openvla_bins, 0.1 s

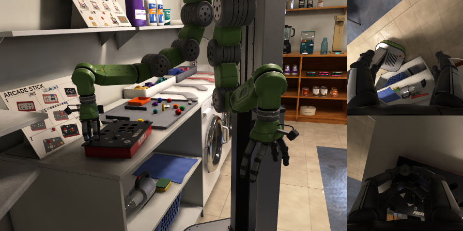R -316 93 1135, 5 95 30, -13 -29 95, 19, tips 19 -17 146, 18 17 146, -18 5 142, -18 -6 142. L 266 151 839, 5 95 29, -81 21 -55, 126, tips 18 74 147, 18 -74 147, -18 -74 147, -18 74 147. Base. Camera 477, -5 -96 -29

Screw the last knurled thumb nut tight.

127 129 126 131 169 140 7 128 128 128 128 128 128 128 128 128 128 128 128 128 128 128 128 128 128 255 128 128 128 128 128 128 128 128 128 128 128 128 128 128 128
